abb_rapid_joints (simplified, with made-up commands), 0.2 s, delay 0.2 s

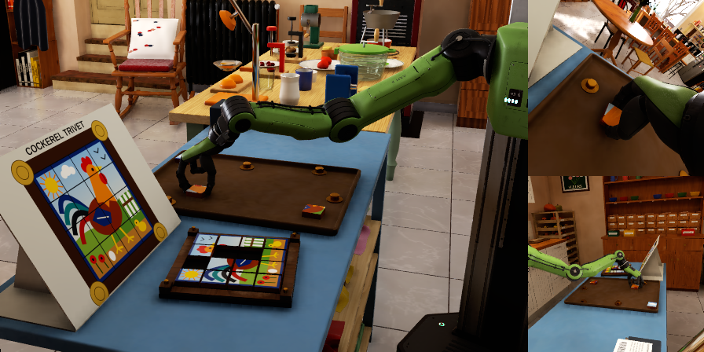R joints 46 40 54 -81 49, 574 -605 22, 0 0 -100, 29 -96 0, 40, tips 15 19 124, 24 74 125, 6 74 125, -10 40 63. Torso joints 587. Base. Camera 1562 373 605, -73 -57 -37, -62 79 1
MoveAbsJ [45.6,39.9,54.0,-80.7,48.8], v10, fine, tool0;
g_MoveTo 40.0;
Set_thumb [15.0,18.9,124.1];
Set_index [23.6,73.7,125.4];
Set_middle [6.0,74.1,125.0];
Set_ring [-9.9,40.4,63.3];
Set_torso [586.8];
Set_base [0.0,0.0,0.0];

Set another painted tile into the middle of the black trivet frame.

MoveAbsJ [47.0,40.6,55.9,-83.8,47.7], v100, fine, tool0;
g_MoveTo 25.3;
Set_thumb [16.1,29.4,122.4];
Set_index [22.8,67.4,124.5];
Set_middle [6.0,68.2,124.0];
Set_ring [-9.9,40.4,58.5];
